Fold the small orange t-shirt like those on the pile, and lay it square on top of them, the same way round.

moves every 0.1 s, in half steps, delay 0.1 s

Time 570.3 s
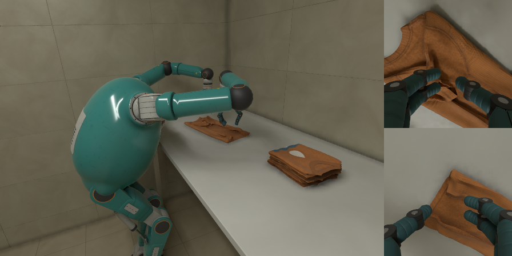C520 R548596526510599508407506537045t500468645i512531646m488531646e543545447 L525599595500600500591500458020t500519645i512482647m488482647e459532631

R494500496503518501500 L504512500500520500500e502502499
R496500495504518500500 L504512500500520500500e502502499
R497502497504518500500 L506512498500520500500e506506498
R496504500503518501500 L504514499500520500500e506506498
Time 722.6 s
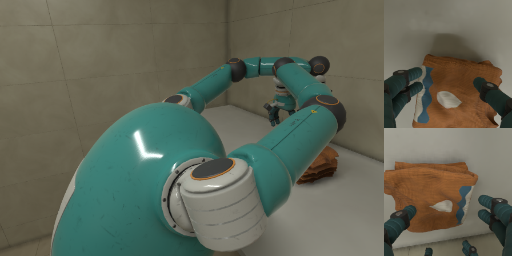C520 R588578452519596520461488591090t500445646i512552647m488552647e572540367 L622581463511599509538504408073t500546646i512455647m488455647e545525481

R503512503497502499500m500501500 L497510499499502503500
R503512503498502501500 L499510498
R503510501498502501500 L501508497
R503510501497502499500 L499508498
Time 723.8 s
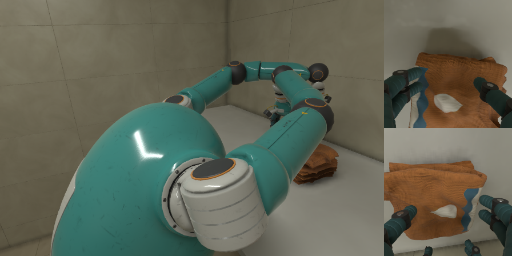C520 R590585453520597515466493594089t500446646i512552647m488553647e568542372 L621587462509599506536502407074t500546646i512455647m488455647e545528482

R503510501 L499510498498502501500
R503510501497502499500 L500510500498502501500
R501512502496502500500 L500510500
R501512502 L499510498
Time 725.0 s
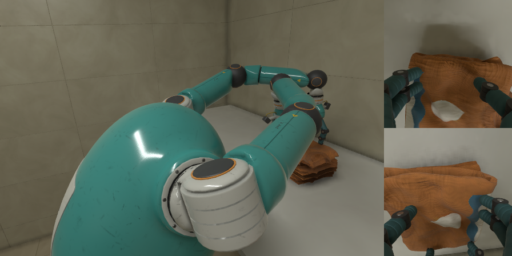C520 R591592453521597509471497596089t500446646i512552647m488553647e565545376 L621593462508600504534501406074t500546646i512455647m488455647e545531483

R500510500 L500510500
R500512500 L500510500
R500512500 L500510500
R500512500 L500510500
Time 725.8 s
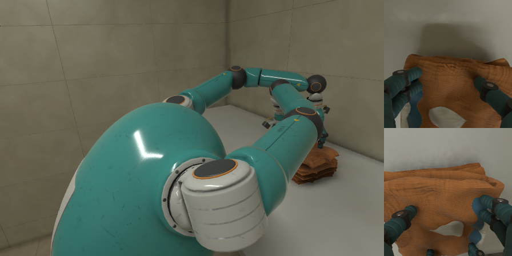C520 R591597453521597509471497596089t500446646i512552647m488553647e566549375 L621598462508600504534501406074t500546646i512455647m488455647e546533483

R500508500
hold
L500502500
Ri500501500
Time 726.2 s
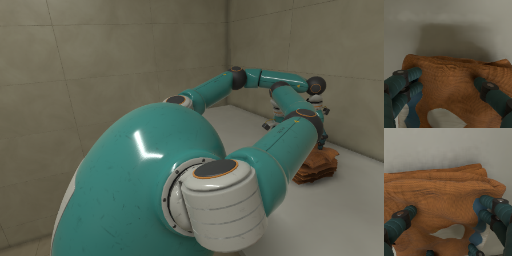C520 R591599453521597509471497596089t500446646i512552647m488553647e566549375 L621599462508600504534501406074t500546646i512455647m488455647e546533483

Lt500499500
hold
hold
Lt500499499
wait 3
Ri500500499
Lt500500501
hold
Lt500501501
hold
Ri500500501
hold
Rt500495500i500505501m500505500 Lt500506500i500495500m500494500
Rt500489500i500513500m500511500 L498500501t500516500i500486500m500483500
R499500498500498500500i500514499 L498502501500496500500t500523498i500482500m500475499
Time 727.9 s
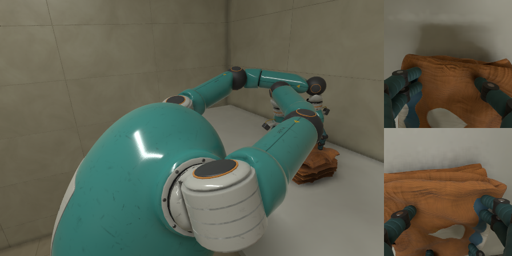C520 R591599453521597509471497596094t500444646i512556647m488555647e566549375 L621599462508600504534501406079t500549646i512453647m488453647e546533483

R500500496498494501500i500512499 L498502501500494500500t500522497m500476497
R500502496498494501500 L497502499500494500500t500517496i500491499m500483497
R499500496498494501500 L497500499498494501500t500510497m500499500
R498500494499492498500 L496500500498492501500t500505499i500499500m500507502
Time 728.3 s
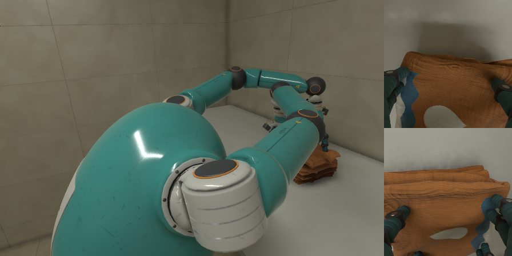C520 R591599453520598509467498595113t500436646i512569646m488563647e566550374 L621599462508600504538501407124t500573643i512437647m488427645e546533484

R498500494499492498500i500496500 L496500500500492500500t500501500
R500500494497492499500i500495500 L497500499499492498500t500498501
R500500494498492501500 L497500499499494498500t500494502i500501500m500501500
R498500494498494501500i500498500 L496502501500492500500t500487504i500505501m500504501
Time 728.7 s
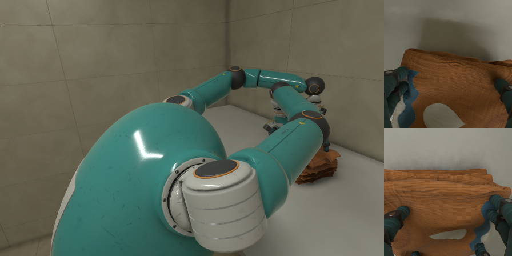C520 R591599451521597509462500592112t500435646i512565646m488563647e568550373 L620599461508600503543499410122t500574643i512436647m488435647e545533484

R499500496497494499500 L496502501500492500500t500481505i500510502m500509502
R499500496497492499500 L496500500498492501500t500480504i500512502m500512503
R499500496500492500500 L497500499498494501500m500509502
R500502496500494500500i500499501 L498502501500494500500t500494500i500504500m500504500
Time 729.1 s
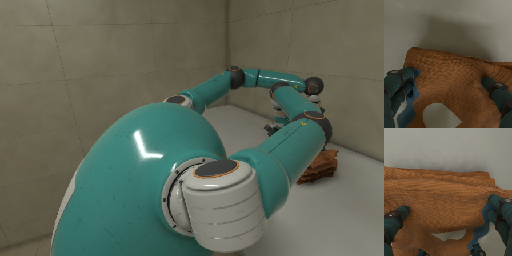C520 R590599450521597509457501590112t500435646i512565646m488563647e569550372 L619599461508600503548499412094t500556648i512446648m488443649e544533485

R500502496498496501500 L498502501500494500500t500500499i500499499m500499499
R499500496498496501500 Lt500503499
L498500501t500502499i500499499m500499499
Ri500498500 Lt500501499m500500499
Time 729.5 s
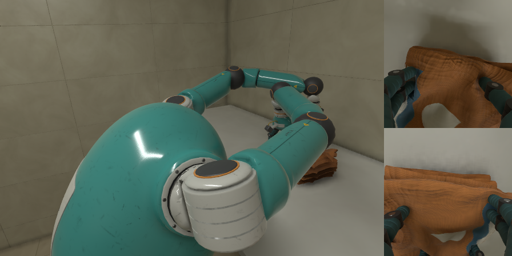C520 R590599450520598509454501589111t500435646i512564647m488563647e570550371 L619599462508600503551499414092t500555647i512447648m488444648e544533485

hold
Lt500500499i500501499
Lt500501499i500500499m500500499
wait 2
R500494500i500501500m500501500 L500494500t500499500i500501500m500501500
R500486500 L500486500t500501500i500499500m500499500
R500480500 L500480500t500503500i500496500m500497500
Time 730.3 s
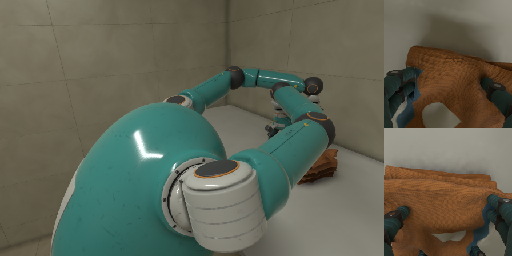C520 R590598450520598509454501589111t500435646i512563647m488563647e570550371 L619599462508600503551499414093t500556646i512447647m488445647e544533485

R500478500e500480500 L500478500t500506500i500493500m500495500e499482498
R500476500 L500476500i500493500m500495500
R500474500 L499474498
R499474498502500499500 L501472497503500501500
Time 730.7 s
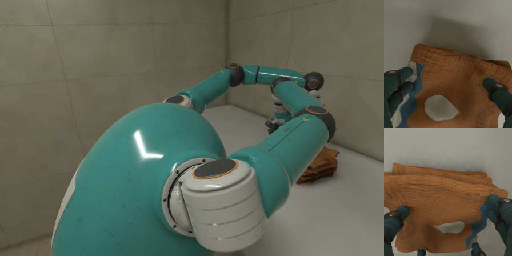C520 R590593450520598509454501589112t500435646i512564647m488564647e570546371 L619594461508600503551499414102t500560646i512441647m488441647e544530484

R501472497504502500500 L502472499504502500500
R502472495504502500500 L505472496506506500500
R501472491504502500500 L504470494506506500500
R500472489505502502500 L505470490506506500500
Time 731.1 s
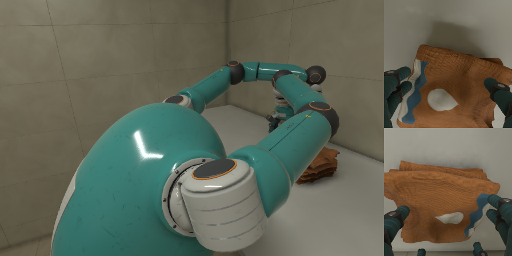C520 R590587449520597511455499589112t500435646i512564647m488564647e571544369 L619588461508600506549501413105t500561646i512440647m488439647e544527483

R499472487505504502500 L506472487506506500500
R500474483504504500500 L509472486504504500500
R502474482504502500500 L508474488504504500500
R502476482505502502500 L509476486506506500500
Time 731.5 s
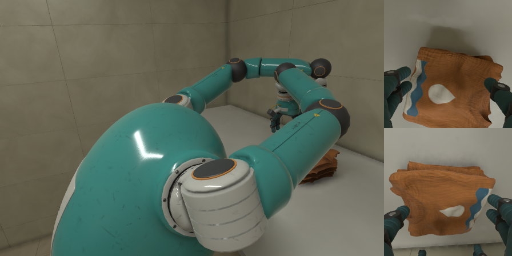C520 R590581446520597514457496590112t500435646i512564647m488564647e574542365 L620582459508599510546505411105t500561646i512439647m488439647e545525480

R501478480505502502500 L509476486506506500500
R501480480504502500500 L509478486504504500500
R502482482503502501500 L509482486504502500500
R500484485503502501500 L508484488504502500500
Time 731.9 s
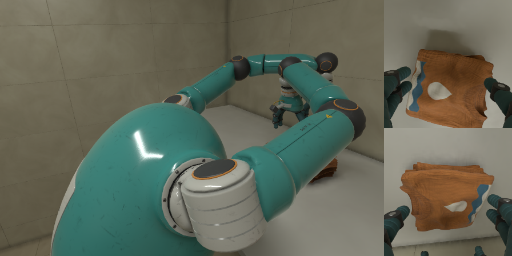C520 R590576442519597518458492590112t500435646i512564647m488564647e578541360 L622576456509599513542508410105t500561646i512439647m488439647e548522476

R499488487 L507486491503504501500
R499492492 L504492494
hold
R500500500
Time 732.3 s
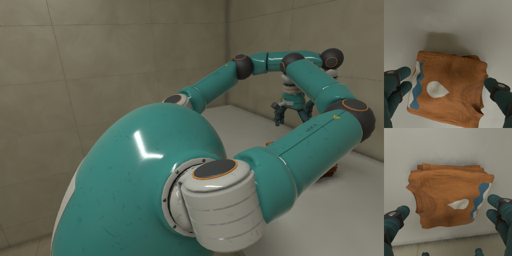C520 R590574439519596519459490591112t500435646i512564647m488564647e579540357 L624574454508598515540511409105t500561646i512439647m488439647e550521473

hold
Lt500495500i500504500m500503500
L499502503t500487500i500512500m500511500
L499506503497500499500i500512500
L500508504i500510500m500511500
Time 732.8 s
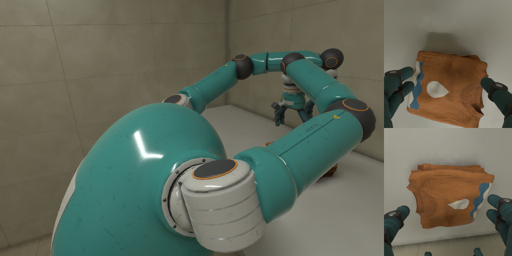C520 R590574439519596519459490591112t500435646i512564647m488564647e579540357 L624574454508599515540510409091t500554646i512446647m488445647e549521473

L500506504496500500500t500496500m500504500
L500506504496500500500t500500499i500501500m500499500
L500508504496500500500t500501500i500506500m500505500
L498510505496500500500t500502500i500501500m500502500
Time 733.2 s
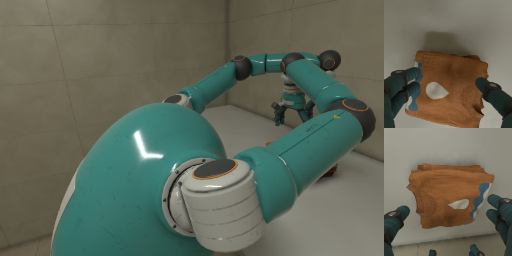C520 R590574439519596519459490591112t500435646i512564647m488564647e579540357 L624575455509599512540507409080t500549645i512453647m488451647e549522475

L498510505496500500500t500497500i500504500m500503500
L500510504495500498500t500486499i500509499m500509499
L499510503495500498500t500498500i500498500m500500499
L499510503496500500500i500496500m500498500
